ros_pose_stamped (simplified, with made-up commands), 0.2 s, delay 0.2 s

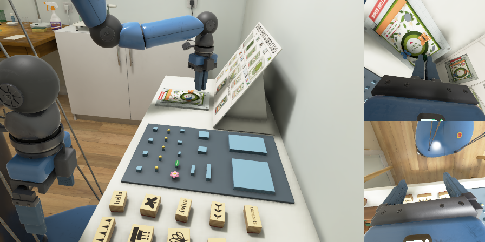R 230 -216 869, -8 0 -100, 0 100 0, 94. L 497 363 857, -1 -1 -100, 81 58 -2, 10. Base. Camera 461 -508 1226, -3 86 -52, 100 6 4
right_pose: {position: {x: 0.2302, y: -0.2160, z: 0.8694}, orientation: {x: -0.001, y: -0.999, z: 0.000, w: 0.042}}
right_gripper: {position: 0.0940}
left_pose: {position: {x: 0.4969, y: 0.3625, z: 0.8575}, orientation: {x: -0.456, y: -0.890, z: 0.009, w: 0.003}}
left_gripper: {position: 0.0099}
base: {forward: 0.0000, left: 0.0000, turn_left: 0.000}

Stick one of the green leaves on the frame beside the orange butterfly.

right_pose: {position: {x: 0.2300, y: -0.2161, z: 0.8695}, orientation: {x: -0.001, y: -0.999, z: 0.000, w: 0.042}}
left_pose: {position: {x: 0.5029, y: 0.3901, z: 0.8313}, orientation: {x: -0.443, y: -0.897, z: 0.002, w: 0.001}}
left_gripper: {position: 0.0069}
base: {forward: 0.0000, left: 0.0001, turn_left: 0.000}
